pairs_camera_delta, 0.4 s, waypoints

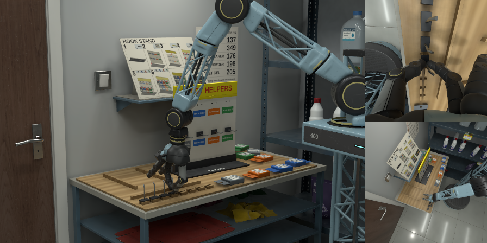R -35 250 2080, -8 96 27, -63 -26 73, 1, tips 0 -13 176, 30 121 161, 0 11 178, -30 123 159. Base. Camera 658, 0 -98 -17

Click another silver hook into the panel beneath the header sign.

position x=+1 y=-23 z=-2 rotation rx=+0.0 ry=+0.2 rz=+2.0 grip=-1 thumb thumb_x=+0 thumb_y=+10 thumb_z=-5 index index_x=+0 index_y=-12 index_z=+9 middle middle_x=+0 middle_y=-14 middle_z=-7 ring ring_x=+0 ring_y=-13 ring_z=+10 | base forward=+0 left=+0 turn_left=+0.0
